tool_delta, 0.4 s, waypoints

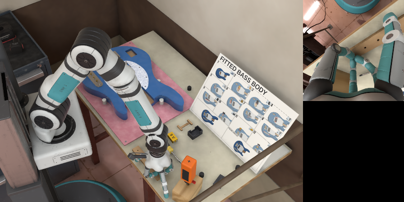R -2 1342 830, 0 100 0, 82 0 58, 4, tips 0 -9 132, 99 -32 140, 7 8 133, -7 8 133, -99 -32 140. Base. Camera 1354, -1 74 67, 100 2 0

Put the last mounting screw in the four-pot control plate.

R499500484500500500497t500502499i499500501m497497498r503498498l501500501
